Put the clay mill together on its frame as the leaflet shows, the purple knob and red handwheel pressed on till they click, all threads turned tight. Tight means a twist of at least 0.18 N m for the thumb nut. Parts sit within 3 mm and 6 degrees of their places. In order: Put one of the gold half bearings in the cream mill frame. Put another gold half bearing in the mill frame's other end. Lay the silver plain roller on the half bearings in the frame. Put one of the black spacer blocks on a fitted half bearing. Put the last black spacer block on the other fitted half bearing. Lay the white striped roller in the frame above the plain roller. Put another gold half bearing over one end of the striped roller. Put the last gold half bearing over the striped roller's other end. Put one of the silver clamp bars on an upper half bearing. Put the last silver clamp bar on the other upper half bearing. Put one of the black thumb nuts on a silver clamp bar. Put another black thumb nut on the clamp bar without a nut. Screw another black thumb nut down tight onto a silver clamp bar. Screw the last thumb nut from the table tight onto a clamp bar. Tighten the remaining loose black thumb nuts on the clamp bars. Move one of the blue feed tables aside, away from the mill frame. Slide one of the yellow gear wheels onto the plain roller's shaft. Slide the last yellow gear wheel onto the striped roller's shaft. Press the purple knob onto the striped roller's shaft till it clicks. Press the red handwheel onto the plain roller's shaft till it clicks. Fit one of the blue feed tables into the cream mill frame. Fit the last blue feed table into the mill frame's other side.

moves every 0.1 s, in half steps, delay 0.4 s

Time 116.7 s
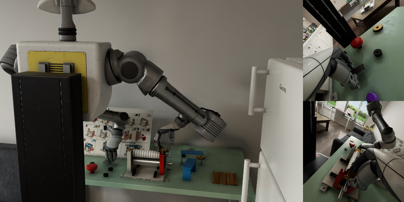C512 R516639616488598484402492520025t515529634i524570636m506570635r489564632e557583536 L445667641499600501521499598004t517464622i519434623m507453574r489456566e385583628

R505466503504500497500t499494501i500507500m500506500r500511500 L510424473498468499500
R508472506507500495500t499496500r500510500 L508428472498470499500
R510480507508500493500 L509432475498472499500t501489496m500498499r500499499
R507488504 L506444480498478499500
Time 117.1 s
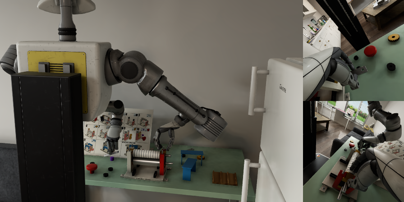C512 R516636616489598484402492520029t515528634i524573636m506573635r489568632e557582536 L447651636500600501502499600004t517464623i518434624m507453571r489455562e374580633

L503458486498484499500
L502476492
L500490496500496500500
Lt501489496
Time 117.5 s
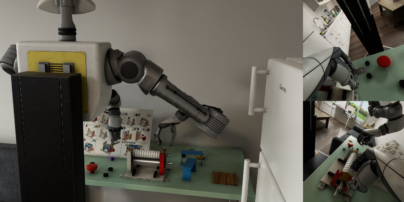C512 R518631618493599489402495520039t514523634i524579636m506578635r489579632e559579536 L450635630500600501479499598005t517464623i518434624m507451568r489454561e364578635

L496500498t501489496
Lt501489495
hold
R498500499
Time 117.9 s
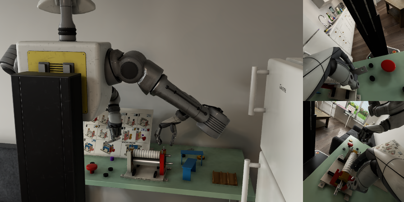C512 R518631618492599489402495520039t514523634i524579636m506578635r489580632e559579536 L450632629500600501474499597005t517464623i518434624m507451568r489454561e363577635

hold
R496500498
R496498498
hold
hold
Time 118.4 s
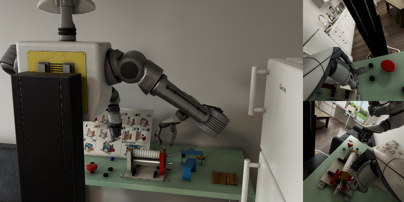C512 R519631618492599489402495520039t514523634i524579636m506578635r489580632e559579536 L450632629500600501475499597005t517464622i518434624m507451568r489454561e363578635

B501496503
B505486513
B511472527
B517460538
B520453544
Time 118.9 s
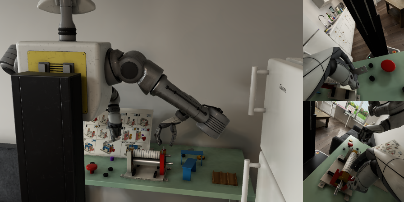C512 R518631618492599489402495520039t514523634i524579636m506578635r489580632e560580536 L450632629500600501475499597005t517464622i518434624m507451568r489454561e364578635

B520453544
Lt501489496 B518457541
Lt501489496 B514467532
Lt501489496 B508480520
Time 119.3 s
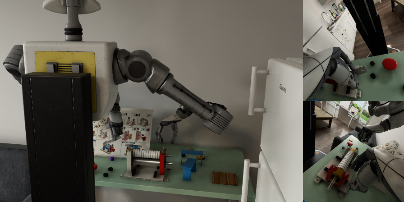C512 R522631627494599489401495513039t514523634i524579636m506578635r489580632e569580549 L453632633500600501468499595005t517464622i518434624m507451568r489454561e367578633

Lt501489496
Lt501489496
Lt501489495
Lt501489495
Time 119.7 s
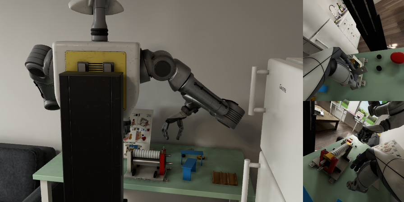C512 R530632644494599488400494501039t514523634i524579636m506578635r489580632e584580571 L461632642499600500457499590005t517464623i518434624m507451568r489454561e373578631

Lt501489495
Lt501489496
Lt501489496
Lt501489496
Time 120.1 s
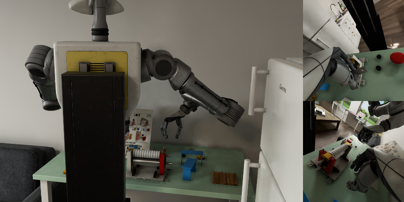C512 R528631645495599488400495499039t514523634i524579636m506578635r489580632e586580573 L459632642500600501455499590005t517464623i518434624m507451568r489454561e373578630

Lt501489496
Lt501489495
L502498496500496500500t501489495
L505498491500490500500t501489495
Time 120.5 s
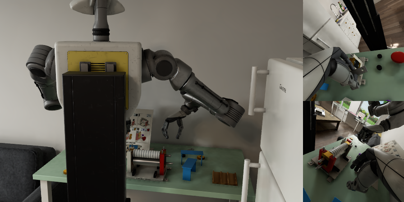C512 R529631645495599488400494500039t514523634i524579636m506578635r489580632e586580573 L460632643500600500456499590005t517464622i518434624m507451568r489454561e374578630

L509496484500482500500t501489496
L510496478500474500500t501489496
L512496474501470498500t501489496
L514496474501468498500t501488496
